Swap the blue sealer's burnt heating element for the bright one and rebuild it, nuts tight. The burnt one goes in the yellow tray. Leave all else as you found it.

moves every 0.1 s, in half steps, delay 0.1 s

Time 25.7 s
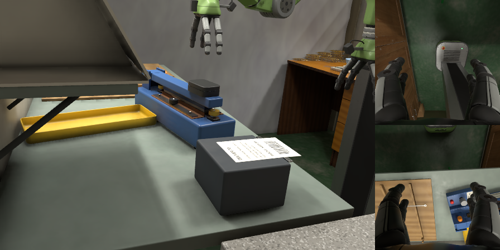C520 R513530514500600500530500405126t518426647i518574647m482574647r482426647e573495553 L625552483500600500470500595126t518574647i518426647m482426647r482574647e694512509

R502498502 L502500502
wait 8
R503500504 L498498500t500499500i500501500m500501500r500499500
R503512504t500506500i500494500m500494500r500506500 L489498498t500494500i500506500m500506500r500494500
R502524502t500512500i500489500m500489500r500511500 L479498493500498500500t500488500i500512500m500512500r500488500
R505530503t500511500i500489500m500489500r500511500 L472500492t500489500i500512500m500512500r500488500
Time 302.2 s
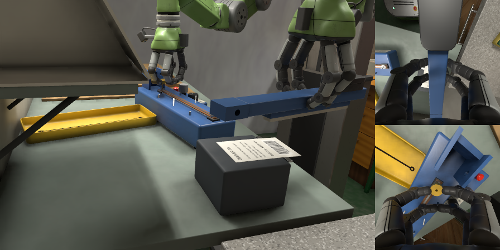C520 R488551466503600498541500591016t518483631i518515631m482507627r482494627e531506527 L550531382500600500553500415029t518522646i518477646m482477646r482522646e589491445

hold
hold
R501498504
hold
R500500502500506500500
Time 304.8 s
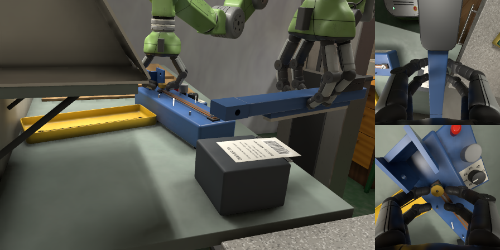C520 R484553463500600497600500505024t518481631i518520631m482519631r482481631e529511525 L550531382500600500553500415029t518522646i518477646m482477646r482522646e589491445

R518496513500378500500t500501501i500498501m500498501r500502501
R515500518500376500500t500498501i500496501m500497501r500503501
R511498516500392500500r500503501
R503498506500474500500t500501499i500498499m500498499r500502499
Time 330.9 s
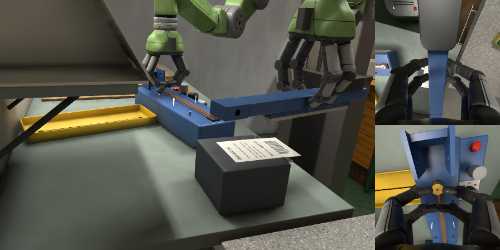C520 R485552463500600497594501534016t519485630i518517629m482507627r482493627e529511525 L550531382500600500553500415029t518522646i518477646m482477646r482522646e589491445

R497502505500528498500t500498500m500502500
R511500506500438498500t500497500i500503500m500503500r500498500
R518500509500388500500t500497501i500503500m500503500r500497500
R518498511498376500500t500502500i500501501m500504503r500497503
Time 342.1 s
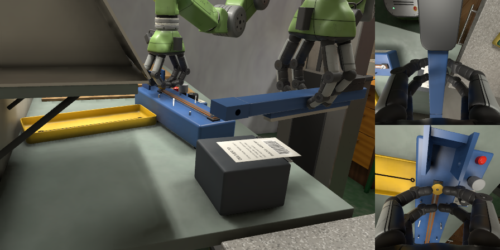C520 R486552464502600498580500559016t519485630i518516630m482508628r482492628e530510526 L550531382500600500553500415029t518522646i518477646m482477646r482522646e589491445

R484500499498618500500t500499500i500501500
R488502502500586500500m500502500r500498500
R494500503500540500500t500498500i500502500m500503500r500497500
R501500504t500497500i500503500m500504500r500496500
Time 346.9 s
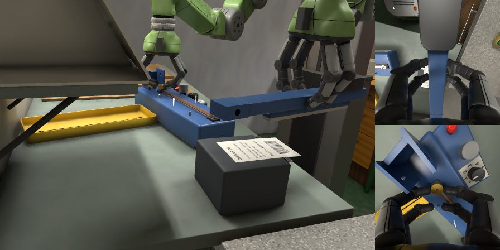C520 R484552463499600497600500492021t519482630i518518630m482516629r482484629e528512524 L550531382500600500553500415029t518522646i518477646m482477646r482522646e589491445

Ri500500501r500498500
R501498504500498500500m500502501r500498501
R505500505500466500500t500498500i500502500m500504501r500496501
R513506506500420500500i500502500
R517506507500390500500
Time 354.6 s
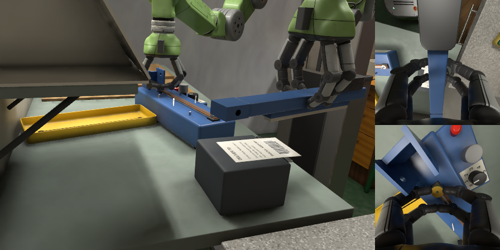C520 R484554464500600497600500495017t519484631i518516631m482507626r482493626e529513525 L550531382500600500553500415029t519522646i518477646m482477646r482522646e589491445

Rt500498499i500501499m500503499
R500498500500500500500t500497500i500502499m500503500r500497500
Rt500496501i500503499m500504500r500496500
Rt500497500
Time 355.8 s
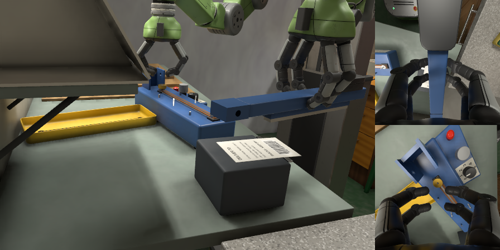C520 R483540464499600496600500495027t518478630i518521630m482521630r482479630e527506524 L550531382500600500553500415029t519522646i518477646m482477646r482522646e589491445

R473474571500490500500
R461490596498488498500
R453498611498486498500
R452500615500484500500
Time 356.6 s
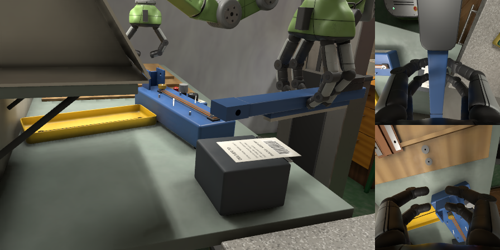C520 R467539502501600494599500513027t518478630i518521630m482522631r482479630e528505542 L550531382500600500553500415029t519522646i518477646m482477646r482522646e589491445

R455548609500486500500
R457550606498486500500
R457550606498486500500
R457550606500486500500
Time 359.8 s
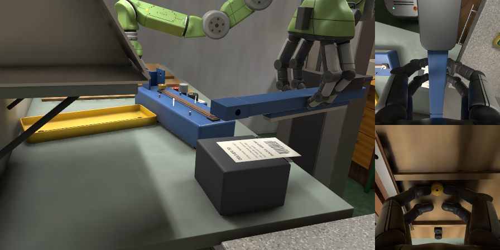C520 R448569547503600492594500533020t518481630i518518631m482514630r482486630e523515558 L550531382500600500553500415029t519522646i518477646m482477646r482522646e589491445

R502492502t500505498i500490495m500493496r500507496
R500484502t500506497i500490495m500492496r500508496
R500474502500498500500t500508497i500490496m500493497r500507497
R502468502i500490496m500495499r500505499
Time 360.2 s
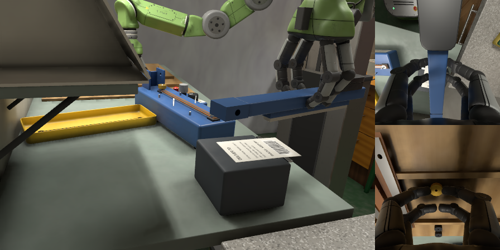C520 R448566547503600492594500534016t518482630i518515630m482507626r482493626e522514558 L550531382500600500553500415029t519522646i518477646m482477646r482522646e589491445

R502470502t500508497
R502478502i500489495
R502488502
R502494502
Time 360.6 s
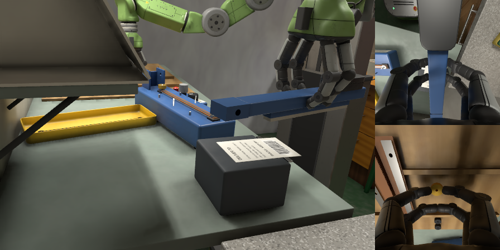C520 R448562547503600492594500534016t518483630i518515630m482506627r482494627e522513558 L550531382500600500553500415029t519522646i518477646m482477646r482522646e589491445

hold
hold
hold
R510490486500490500500
R521480464500476500500
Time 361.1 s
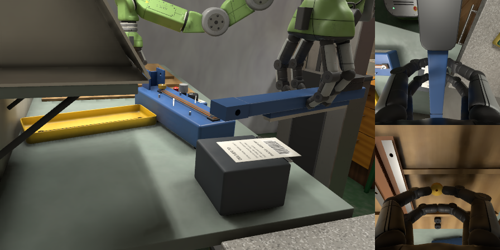C520 R448561547503600492594500534016t518483630i518515630m482506627r482494627e522512558 L550531382500600500553500415029t519522646i518477646m482477646r482522646e589491445

R535466440500458500500
R544456422500446500500
R552448408500438500500
R555446402500432498500
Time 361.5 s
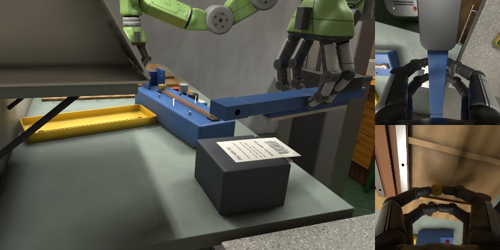C520 R454555536504600493582500558016t518483630i518515630m482506627r482494627e525510555 L550531382500600500553500415029t519522646i518477646m482477646r482522646e589491445

R557446400500430498500 Lt499467483i501546472m501546472r501454471
R557446400500430498500
R557448400498430498500 Li501546472m501546472r501454471
R556452398498428498500
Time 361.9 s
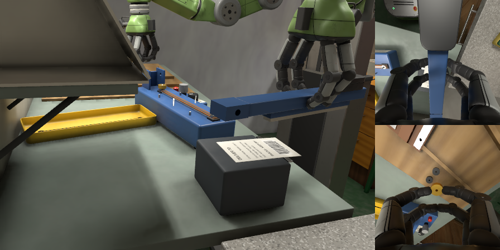C520 R465544515507600497545499589016t518483630i518515630m482506627r482494627e528502548 L550531382500600500553500415029t518522646i518477646m482477646r482522646e589491445

R560468395500426498500
R562482393500426498500
R562492393498426498500
R559496391498424498500
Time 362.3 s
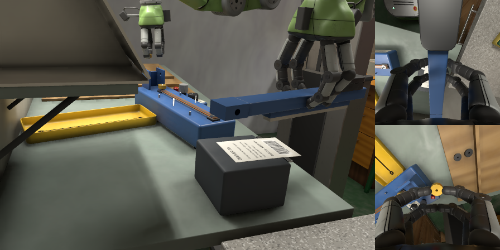C520 R478537490509600502488499599016t518483630i518515630m482506627r482494627e530493537 L550531382500600500553500415029t518522646i518477646m482477646r482522646e589491445

R561498391498424498500
R561500391498424500500
R561502391496422501500
R561504391496424501500
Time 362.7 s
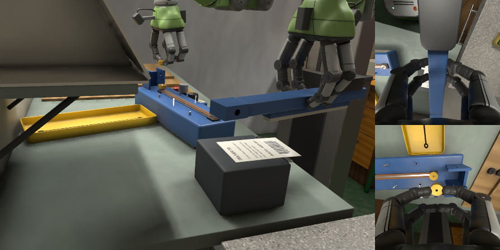C520 R489537470507600506443499582016t518483630i518515630m482506627r482494627e530490527 L550531382500600500553500415029t518522646i518477646m482477646r482522646e589491445

R563508390498424498500e510464423 Le498500498
R561512391498424498500e511462421
R561512391496424499500e513470417
R560512393496426501500
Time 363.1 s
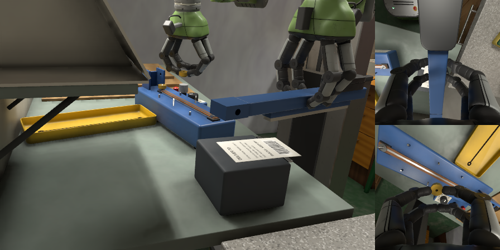C520 R502539447504599510408500540016t518483630i518515630m482506627r482494627e532483510 L550531382500600500553500415029t518522646i518477646m482477646r482522646e589491445

R552508406496434501500
R542506422496446501500
R530506448494462499500
R520502470494478499500
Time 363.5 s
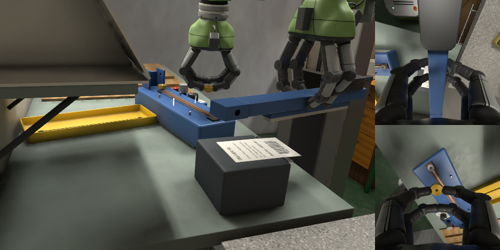C520 R513542426499599511400500493016t518483630i518515630m482506627r482494627e536476494 L550531382500600500553500415029t518522646i518477646m482477646r482522646e589491445

R506500489496490501500
R500496498498496500500
R500498502
hold
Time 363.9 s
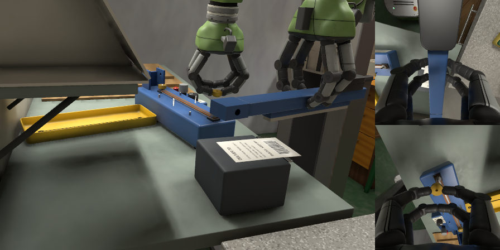C520 R515543422498600509402500482016t518483630i518515630m482506627r482494627e537474491 L550531382500600500553500415029t518522646i518477646m482477646r482522646e589491445

R501498504498500500500t501508496i499489496
hold
hold
hold
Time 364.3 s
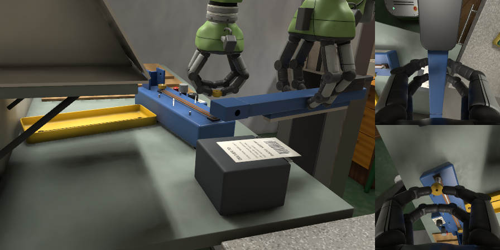C520 R515543421498600509402500482016t519484630i518516631m482506627r482494627e537475491 L550531382500600500553500415029t518522646i518477646m482477646r482522646e589491445

hold
R501498506
R501498508
hold
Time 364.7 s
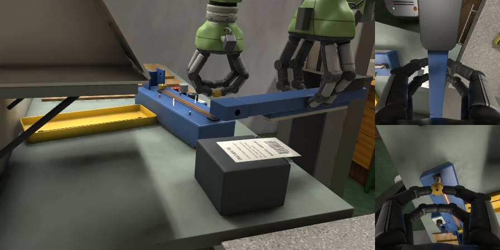C520 R515543422499600509402500482016t519484630i518516632m482506627r482494627e537475491 L550531382500600500553500415029t518522646i518477646m482477646r482522646e589491445

hold
hold
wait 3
R499516504
R497534505
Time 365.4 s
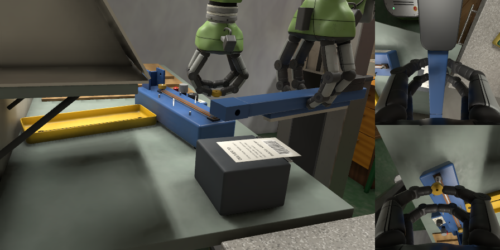C520 R515543422499600509402500482016t519484630i518516632m482506627r482494627e537475492 L550531382500600500553500415029t518522646i518477646m482477646r482522646e589491445

R499538504
R499530504
R501524504
R501518504t499507496i500488493
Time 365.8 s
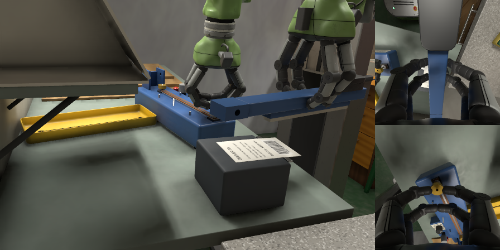C520 R514551422499600509402500482016t519484630i518516632m482506627r482494627e536478491 L550531382500600500553500415029t518522646i518477646m482477646r482522646e589491445

R501508504
hold
hold
hold
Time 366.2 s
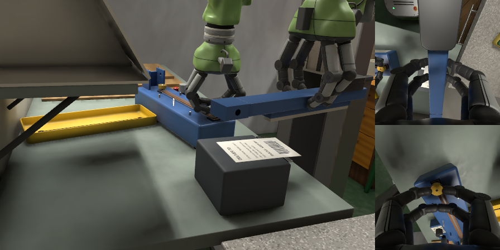C520 R514553422499600509402500482016t518484630i518515631m482506627r482494627e536479491 L550531382500600500553500415029t518522646i518477646m482477646r482522646e589491445

R509498505500550500500
R517498503500598500500
R520498501500618500500
R518498497498620500500
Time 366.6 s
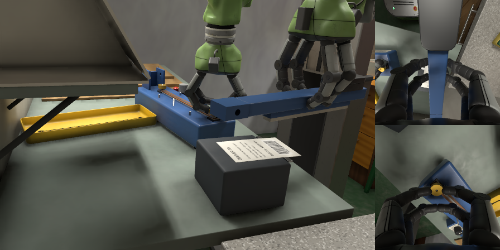C520 R517553422502600509403500526016t518483630i518515631m482506627r482494627e536481491 L550531382500600500553500415029t518522646i518477646m482477646r482522646e589491445

R515498492500620500500
R512498488500620500500
R510498486500620500500
R506498485498622500500
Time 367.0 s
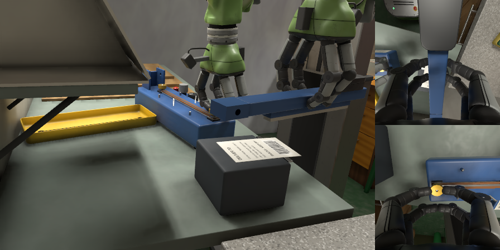C520 R520553419508600504456500590016t518484630i518515631m482506627r482494627e536485491 L550531382500600500553500415029t518522646i518477646m482477646r482522646e589491445

R499498484500622500500
R495498485500620500500
R492498485500620500500
R488498486498620500500
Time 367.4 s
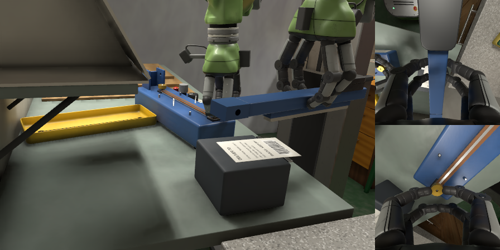C520 R520553415508600497541499591016t518484630i518516631m482506627r482494627e536488491 L550531382500600500553500415029t518522646i518477646m482477646r482522646e589491445

R484498490498620500500
R481498493500620500500
R479498497500620500500
R478498502500620500500
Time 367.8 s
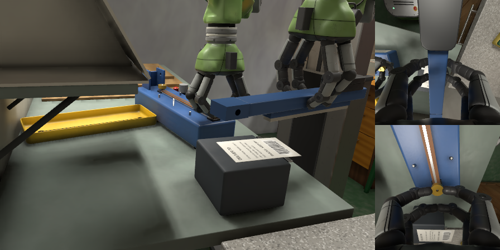C520 R517553412503600492596499529016t518484630i518516631m482506627r482494627e536490492 L550531382500600500553500415029t518522646i518477646m482477646r482522646e589491445

R479498506500620502500
R479498509500620502500
R482496515498620502500
R485496519498620500500
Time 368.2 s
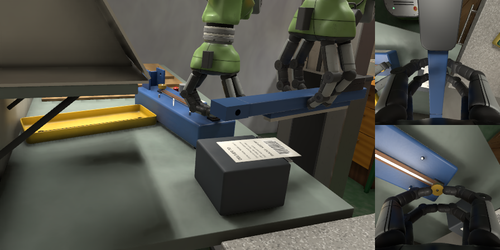C520 R513553412496600493584500446016t518484630i518516631m482506627r482494627e537491492 L550531382500600500553500415029t518522646i518477646m482477646r482522646e589491445

R487498520500620500500
R490498524500620500500
R496496525500620500500
R500498524500620500500
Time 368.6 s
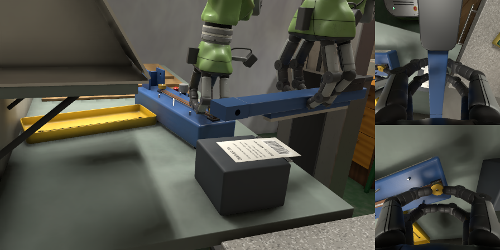C520 R510553416491600498513500401016t518484630i518516631m482506627r482494627e537492492 L550531382500600500553500415029t518522646i518477646m482477646r482522646e589491445

R504498524500620500500
R507498521500614500500t500505498i500491496m500498499r500502499
R508498515500580500500t500502499i500497499m500499500r500501500
R505500505500530500500t500499500i500501500m500501500r500499500
